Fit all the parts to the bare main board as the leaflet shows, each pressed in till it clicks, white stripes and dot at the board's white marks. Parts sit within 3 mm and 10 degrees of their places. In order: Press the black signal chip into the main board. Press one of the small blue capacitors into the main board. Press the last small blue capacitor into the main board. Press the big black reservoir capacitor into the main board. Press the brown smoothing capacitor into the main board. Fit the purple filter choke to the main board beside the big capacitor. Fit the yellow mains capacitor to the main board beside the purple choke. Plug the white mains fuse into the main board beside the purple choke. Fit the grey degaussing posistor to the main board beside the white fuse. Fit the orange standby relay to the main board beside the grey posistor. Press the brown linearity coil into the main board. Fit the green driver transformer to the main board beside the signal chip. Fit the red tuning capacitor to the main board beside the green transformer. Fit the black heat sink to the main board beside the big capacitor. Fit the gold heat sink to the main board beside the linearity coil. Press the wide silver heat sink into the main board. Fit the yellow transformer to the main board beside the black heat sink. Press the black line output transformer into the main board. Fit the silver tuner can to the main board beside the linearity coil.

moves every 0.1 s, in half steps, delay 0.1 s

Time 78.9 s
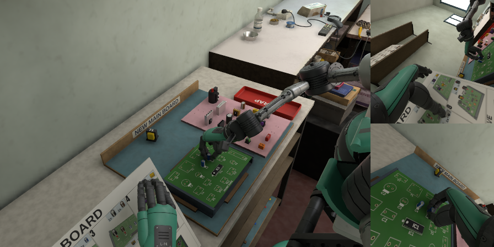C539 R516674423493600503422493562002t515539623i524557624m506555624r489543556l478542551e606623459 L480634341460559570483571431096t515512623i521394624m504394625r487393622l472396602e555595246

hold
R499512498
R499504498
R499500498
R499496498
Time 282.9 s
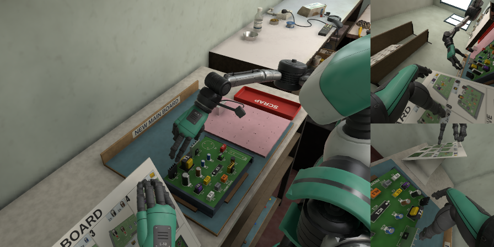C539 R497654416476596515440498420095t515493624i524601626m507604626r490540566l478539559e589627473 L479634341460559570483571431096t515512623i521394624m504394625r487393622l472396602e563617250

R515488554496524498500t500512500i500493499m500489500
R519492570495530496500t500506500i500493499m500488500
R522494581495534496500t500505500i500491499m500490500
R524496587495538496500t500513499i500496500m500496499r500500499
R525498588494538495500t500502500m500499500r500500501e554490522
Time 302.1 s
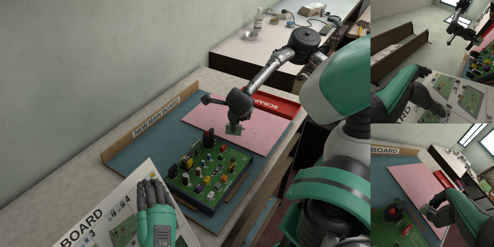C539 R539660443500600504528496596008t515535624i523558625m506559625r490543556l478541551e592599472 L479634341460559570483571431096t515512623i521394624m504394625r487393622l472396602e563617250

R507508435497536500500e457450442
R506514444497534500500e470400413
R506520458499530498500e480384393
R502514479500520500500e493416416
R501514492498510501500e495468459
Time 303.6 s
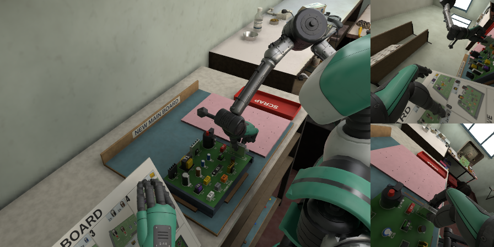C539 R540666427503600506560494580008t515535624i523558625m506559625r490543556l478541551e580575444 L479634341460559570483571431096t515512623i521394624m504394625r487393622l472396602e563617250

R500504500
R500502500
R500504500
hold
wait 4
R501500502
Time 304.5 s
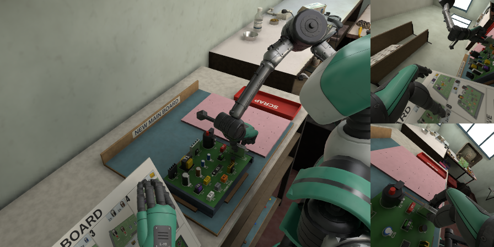C539 R540667427503600508560492580008t515535624i523558625m506559625r490543556l478541551e579575442 L479634341460559570483571431096t515512623i521394624m504394625r487393622l472396602e563617250

R502496499
R500496497
R498498497
hold
R499502498
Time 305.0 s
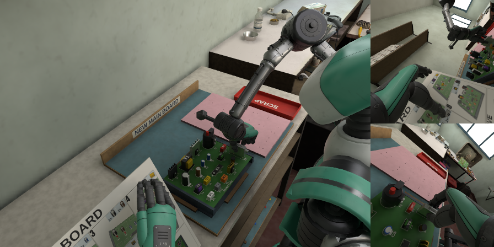C539 R540667427503600508560492580008t515535624i523558625m506559625r490543556l478541551e579575442 L479634341460559570483571431096t515512623i521394624m504394625r487393622l472396602e563617250

R500504500
R500504500
hold
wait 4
R503506500t504531485i497482492m499484491e500496493
R503512500t504533484i497481492m499483491e497498490
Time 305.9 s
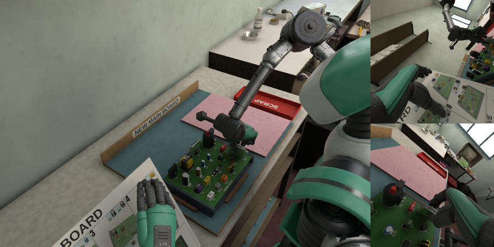C539 R540667427503600508560492580008t515535624i523558625m506559625r490543556l478541551e579575442 L479634341460559570483571431096t515512623i521394624m504394625r487393622l472396602e563617250

R501514502e496500491
R501514502e495502494
R501520502e492504493
R501524502e490506493
Rt504534483i496482492m501484492
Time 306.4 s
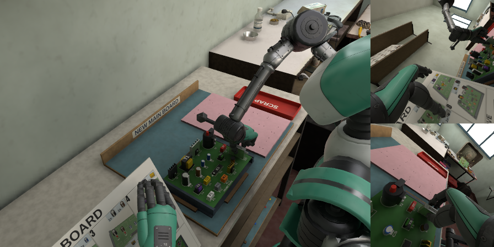C539 R540669427502600508560492580008t515535624i524558625m504558624r490543556l478541551e578574440 L479634341460559570483571431096t515512623i521394624m504394625r487393622l472396602e563618250

hold
hold
hold
R501512502
R501504502e499508508
R500500500e500508510
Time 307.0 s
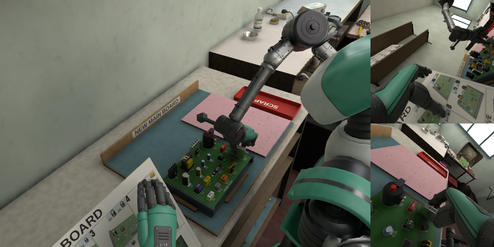C539 R540669427502600508560492580008t515536624i525558625m505558624r490543556l478541551e578574439 L479634341460559570483571431096t515512623i521394624m504394625r487393622l472396602e563617250

R500496500e502504509
hold
hold
hold
hold
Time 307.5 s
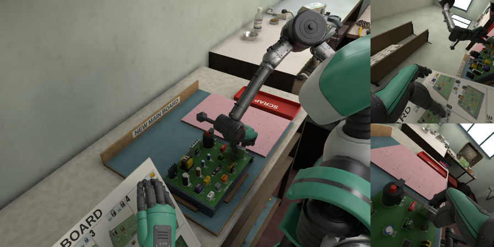C539 R540669427503600508560492580008t515535624i525558625m505558625r490543556l478541551e578575441 L479634341460559570483571431096t515512623i521394624m504394625r487393622l472396602e563617250

hold
Rt502518493i498491497m501492496
R500500500t500501500i500499500m500499500
R500502500t500499500i500501500m500501500
Rt500499500i500502500m499501500
Rt500499499i500502499m499502499
R500500500t500498500i500502500m499503500
R502498499t500491500i500509500m500509500r500498504l500500502
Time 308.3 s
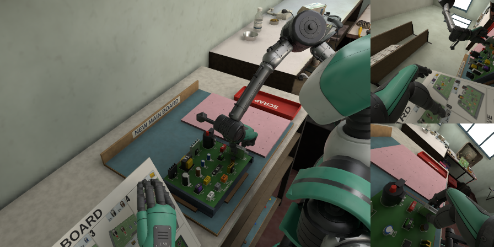C539 R540669427503600508560492580013t515533624i525561625m504561625r490543556l478541551e578575441 L479634341460559570483571431096t515512623i521394624m504394625r487393622l472396602e563617250

R502494499t500490500i499510500m501510500r500499503l500499503
R501490502t500493500i499507500m502507500r500498507l501498506
R501482502r500500504l501498505
R500470500r500500504l500500503
R500456500r500500502l500500502
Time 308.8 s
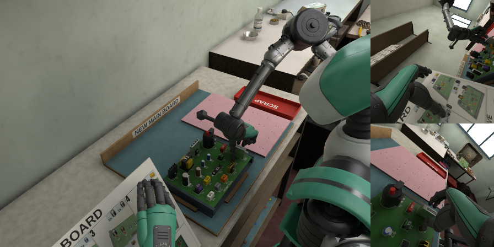C539 R540666427503600508560492580032t515524624i524570626m506571625r490541562l479539557e579574441 L479634341460559570483571431096t515512623i521394624m504394625r487393622l472396602e563617250

R500442500r500500502l500500502
R504432502
R512420509r500499501e545464504
R525416521r500499501
R545432537
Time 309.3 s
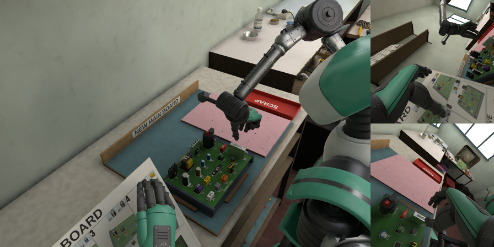C539 R542649428503600508560492580032t515524624i524570626m506571625r490541565l478539559e587568442 L479634341460559570483571431096t515512623i521394624m504394625r487393622l472396602e563617250

R560456550r500499501
R562480554
R557496550
R544508540
R532510526e528498514
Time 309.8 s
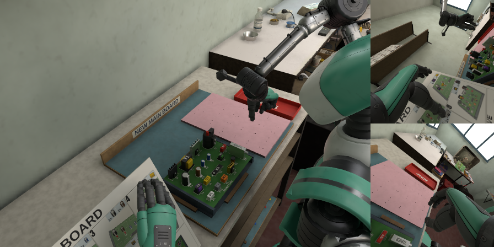C539 R556641440502600507559493580032t515524624i524570626m506571625r490540566l478539559e605563452 L479634341460559570483571431096t515512623i521394624m504394625r487393622l472396602e563618250

R517500513
R506488505502500499500
R500490500
R500494500
hold
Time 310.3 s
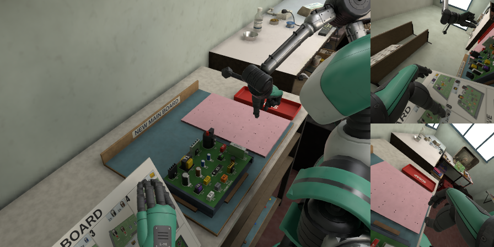C539 R559641442503600508559492580032t515524624i524570626m506571625r490540566l478539559e610562454 L479634341460559570483571431096t515512623i521394624m504394625r487393622l472396602e563617250

hold
hold
hold
hold
hold
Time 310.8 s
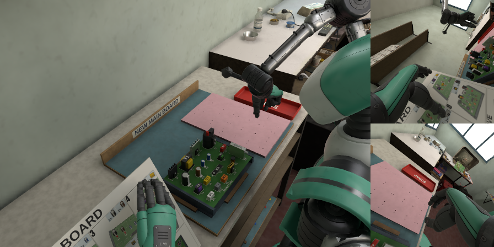C539 R559641442503600508559492580032t515524624i524570626m506571625r490540566l478539559e610562454 L479634341460559570483571431096t515512623i521394624m504394625r487393622l472396602e563617250

hold
hold
hold
hold
hold
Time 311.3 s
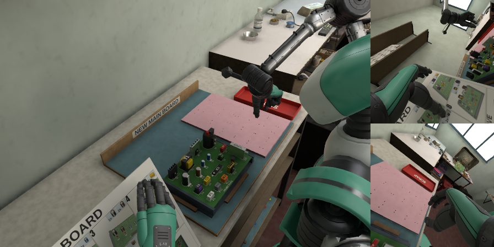C539 R559641442503600508559492580032t515524624i524570626m506571625r490540566l478539559e610562454 L479634341460559570483571431096t515512623i521394624m504394625r487393622l472396602e563617250

done
